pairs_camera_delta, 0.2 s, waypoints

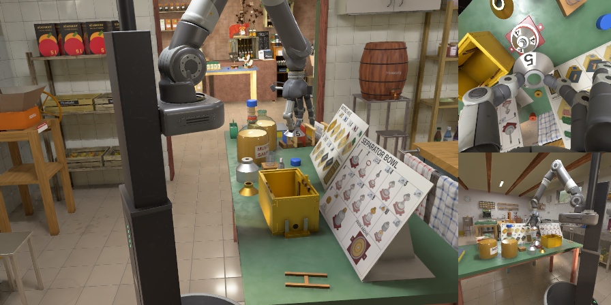R 253 -107 1408, 4 95 32, 57 -28 77, 31, tips 0 -29 176, 30 106 172, 0 25 178, -30 95 176. Base. Camera 629, -4 -95 -32

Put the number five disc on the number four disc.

position x=-29 y=+39 z=+9 rotation rx=-0.3 ry=-8.0 rz=-2.7 grip=-14 thumb thumb_x=+0 thumb_y=+7 thumb_z=-2 index index_x=+0 index_y=+2 index_z=-2 middle middle_x=+0 middle_y=-10 middle_z=-3 ring ring_x=+0 ring_y=+0 ring_z=+0 | base forward=+1 left=+0 turn_left=+0.0
